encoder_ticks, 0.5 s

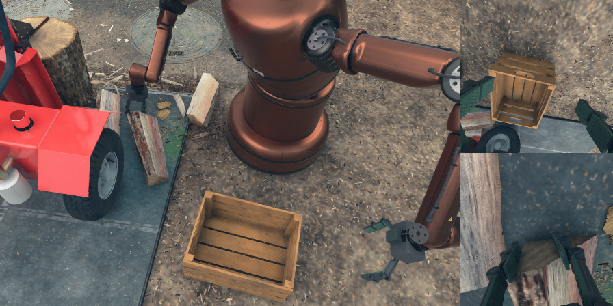R joints 27 57 -48 82 35 -34 -37, 558 -477 75, 24 1 -97, -96 16 -23, 60. L joints 75 124 -109 92 163 -44 -116, 361 707 444, 21 -29 -93, 80 60 0, 138. Torso joints 7. Camera 946 671 1416, -40 -42 -82, -79 61 7
2355,2698,1499,2977,2441,1666,1626,60,2896,3464,805,3098,3905,1548,728,138,7

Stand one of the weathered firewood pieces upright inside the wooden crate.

2317,2791,1549,3206,2418,1555,1719,112,2895,3463,807,3098,3903,1549,730,138,7
